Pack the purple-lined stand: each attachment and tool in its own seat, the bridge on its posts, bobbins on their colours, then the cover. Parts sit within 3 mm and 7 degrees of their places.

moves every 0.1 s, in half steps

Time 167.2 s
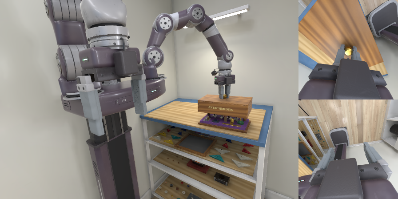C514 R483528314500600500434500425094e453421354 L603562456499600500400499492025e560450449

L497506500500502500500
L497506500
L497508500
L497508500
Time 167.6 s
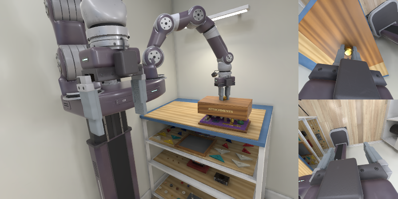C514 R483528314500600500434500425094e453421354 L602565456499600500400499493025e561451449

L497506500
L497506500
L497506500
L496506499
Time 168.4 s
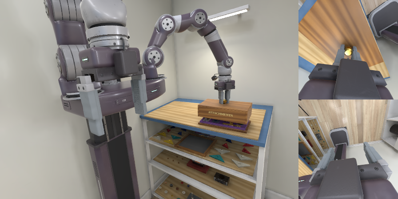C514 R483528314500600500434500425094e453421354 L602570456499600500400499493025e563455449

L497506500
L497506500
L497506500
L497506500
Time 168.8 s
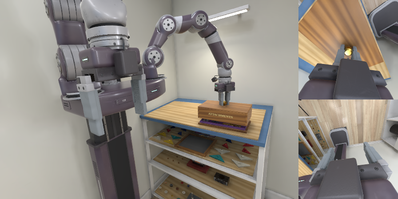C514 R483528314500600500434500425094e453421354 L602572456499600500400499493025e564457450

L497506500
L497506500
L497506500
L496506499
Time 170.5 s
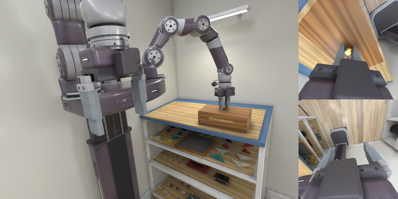C514 R483528314500600500434500425094e453421354 L602579456499600500400499493025e566462450

L497502500500500500510
hold
hold
hold
L497494500
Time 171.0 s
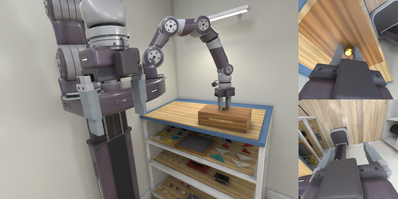C514 R483528314500600500434500425094e453421354 L603579456499600500400499493035e567462450

L496472499
L492446500
L469420495
L440410493500500500535
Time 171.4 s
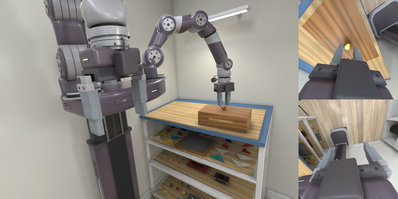C514 R483528314500600500434500425094e453421354 L600570456499600500400499493035e562454449

L415426489
L401452486
Re500498500 L412476489e440464491
L432488491
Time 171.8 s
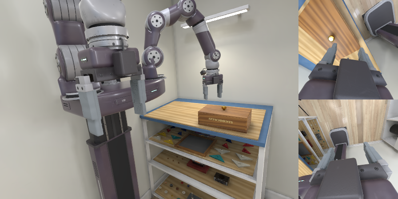C514 R483528314500600500434500425094e454421354 L583558453500600500400500493070e548441447

L462496494
L486500498
hold
L499500501
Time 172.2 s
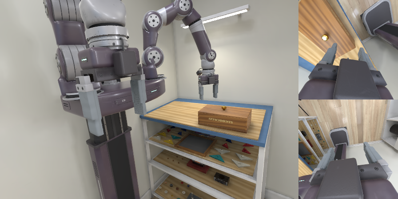C514 R483528314500600500434500425094e454421354 L578558452499600500400499493070e545440447

hold
hold
hold
hold
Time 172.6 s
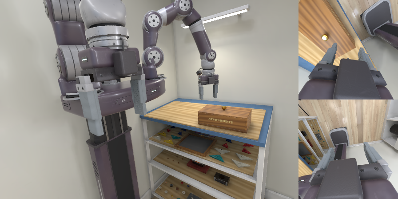C514 R483528314500600500434500425094e454421354 L578558452499600500400499493070e545440447

hold
hold
hold
hold
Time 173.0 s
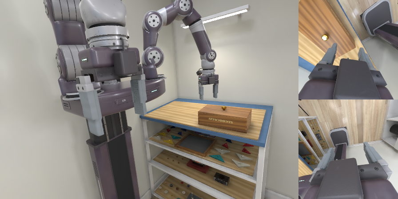C514 R483528314500600500434500425094e454421354 L578558452499600500400499493070e545440447

done
